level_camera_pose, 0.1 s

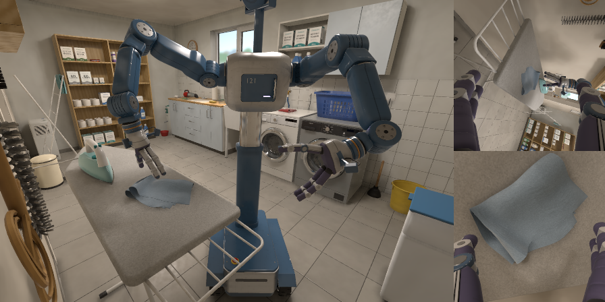R -276 318 677, 21 98 4, 67 -12 -73, 126, tips 0 -81 143, 12 89 139, -12 89 139. L 176 244 500, -91 40 -4, -40 -92 -1, 126, tips 0 76 146, 12 -74 147, -12 -74 147. Camera 1296, 0 34 94, 100 0 0
R431580419521598504567488427126t500500500i500500500m500500500 L544561375409540496460408499126t500500500i500500500m500500500

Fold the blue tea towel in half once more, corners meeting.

R432583416522598503567487427126 Lt500500499i500501500m500501500
